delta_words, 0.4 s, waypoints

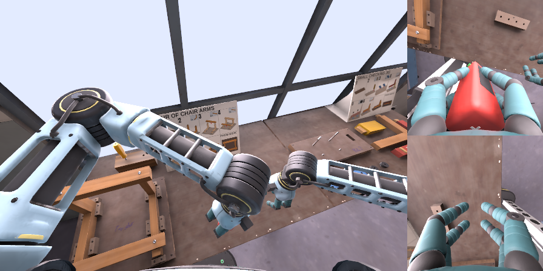R 256 566 188, 0 100 0, 17 0 -98, 20, tips 19 -18 131, 19 18 131, -19 18 131, -19 -18 131. L 63 436 92, 1 100 0, 86 -1 51, 17, tips 19 16 130, 19 -17 130, -19 -18 130, -19 18 130. Base. Head 0 49. Camera 706, 0 75 66, 100 0 0

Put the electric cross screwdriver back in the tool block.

R right 0 open 1t500500500i500501500m500500500r500500500 L left 9 up 3 away 12 ccw 4 close 15t498470483i506543467m506544468r506457468 B500500500 E501500
